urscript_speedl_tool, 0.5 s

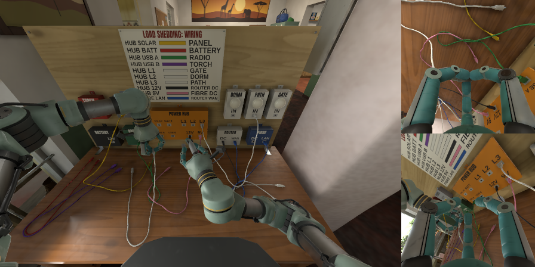R -43 346 392, -38 0 93, 16 99 7, 32, tips 0 -24 147, 21 12 146, -21 12 147. L -216 419 434, 1 100 0, -79 1 61, 8, tips 0 12 132, 8 -1 132, -12 -11 132. Base. Head 0 36. Camera 609, 0 59 81, 100 0 0

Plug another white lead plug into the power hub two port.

speedl(in_tool([-0.093, 0.035, 0.015, 0.00, -0.05, 0.00]), a=5) # right
rq_move(197) # right
set_thumb([0.000, 0.000, 0.000]) # right
set_index([0.000, 0.000, 0.000]) # right
set_middle([0.000, 0.000, 0.000]) # right
speedl(in_tool([-0.066, -0.085, -0.050, 0.00, 0.00, -0.03]), a=5) # left
rq_move(255) # left
set_thumb([0.000, 0.000, 0.000]) # left
set_index([0.000, 0.000, 0.000]) # left
set_middle([0.000, 0.000, 0.000]) # left
set_base([0.000, 0.000, 0.000])
set_head([0.00, 0.00])
